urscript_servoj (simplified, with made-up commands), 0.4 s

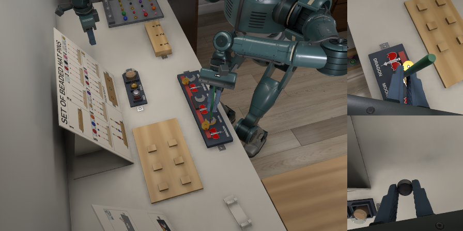R joints 109 46 -104 60 -79 95 -143, 565 -390 118, 1 0 -100, -41 -91 0, 24. L joints 110 36 -104 114 -112 90 -76, 506 170 103, 53 27 -80, 45 -89 1, 7. Torso joints 248. Base. Camera 1025 535 843, -43 -45 -78, -70 72 -3
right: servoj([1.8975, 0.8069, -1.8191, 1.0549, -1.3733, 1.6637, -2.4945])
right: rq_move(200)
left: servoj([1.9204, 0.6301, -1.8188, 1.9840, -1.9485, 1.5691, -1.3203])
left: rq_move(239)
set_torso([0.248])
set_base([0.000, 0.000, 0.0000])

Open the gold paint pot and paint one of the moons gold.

right: servoj([1.8968, 0.8066, -1.8190, 1.0533, -1.3730, 1.6635, -2.4957])
right: rq_move(214)
left: servoj([1.9177, 0.6087, -1.8143, 1.9877, -1.9433, 1.5794, -1.2989])
left: rq_move(254)
